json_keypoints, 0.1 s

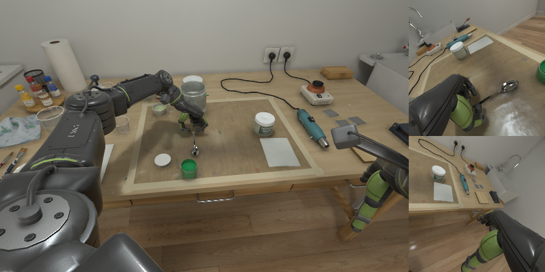R 422 -51 981, 0 0 -100, 100 0 0, 96, tips 15 -12 123, 21 106 124, 4 106 125, -13 107 122, -28 104 102. L 519 456 799, -16 -14 -98, -69 72 1, 11, tips 18 -29 106, 18 -65 108, 6 -43 74, -10 -40 66, -22 -39 60. Camera 87 55 1316, 58 46 -67, 63 -78 0
{"right": {"points": [422.1, -50.7, 1101.1, 363.8, -51.0, 981.2, 479.8, -50.9, 981.0], "thumb": [14.9, -12.0, 123.1], "index": [21.1, 105.6, 124.2], "middle": [3.9, 106.3, 125.3], "ring": [-12.5, 106.7, 121.6], "little": [-28.2, 104.4, 102.2]}, "left": {"points": [538.6, 472.9, 916.1, 508.7, 467.4, 799.0, 529.7, 445.2, 798.7], "thumb": [17.9, -28.7, 105.8], "index": [17.8, -65.0, 107.5], "middle": [6.3, -43.4, 74.0], "ring": [-10.0, -40.5, 65.9], "little": [-21.5, -39.2, 59.7]}}

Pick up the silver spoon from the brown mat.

{"right": {"points": [422.1, -50.7, 1101.0, 364.0, -50.9, 981.1, 480.0, -50.8, 980.9]}, "left": {"points": [538.3, 471.6, 902.9, 508.8, 466.2, 785.7, 529.9, 444.2, 785.4], "thumb": [18.0, -28.5, 105.9], "index": [17.8, -64.5, 107.5], "middle": [6.3, -43.8, 73.3], "little": [-21.3, -39.7, 59.0]}}
